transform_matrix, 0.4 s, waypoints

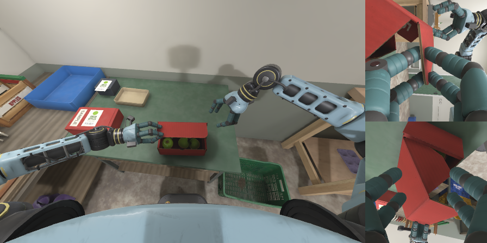R 439 -154 223, -2 45 -89, -93 -33 -15, 56, tips 19 -36 131, 19 36 131, -19 36 131, -19 -35 131. L 373 90 215, 20 -97 -12, -2 -12 99, 0, tips 19 4 127, 19 -10 129, -19 -5 128, -19 8 129. Base. Head 0 55. Camera 125 0 640, 57 0 -82, 0 -100 0
right matrix: 0.360 -0.933 -0.017 0.439 -0.829 -0.328 0.454 -0.154 -0.429 -0.149 -0.891 0.223; gripper: 0.056; thumb: 0.019 -0.036 0.131; index: 0.019 0.036 0.131; middle: -0.019 0.036 0.131; ring: -0.019 -0.035 0.131
left matrix: 0.979 -0.020 0.202 0.373 0.198 -0.123 -0.972 0.090 0.044 0.992 -0.117 0.215; gripper: 0.000; thumb: 0.019 0.004 0.127; index: 0.019 -0.010 0.129; middle: -0.019 -0.005 0.128; ring: -0.019 0.008 0.129
base: 0.000 0.000 0.000
head: -0.002 0.958

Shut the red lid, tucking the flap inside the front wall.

right matrix: 0.034 -0.985 -0.171 0.429 -0.997 -0.045 0.058 -0.089 -0.065 0.168 -0.984 0.261; gripper: 0.068; thumb: 0.019 -0.042 0.131; index: 0.019 0.042 0.131; middle: -0.019 0.042 0.131; ring: -0.019 -0.043 0.131
left matrix: 0.829 -0.483 0.282 0.376 0.202 -0.212 -0.956 0.090 0.521 0.850 -0.078 0.189; thumb: 0.019 -0.003 0.123; index: 0.019 0.013 0.116; middle: -0.019 0.014 0.116; ring: -0.019 -0.015 0.116
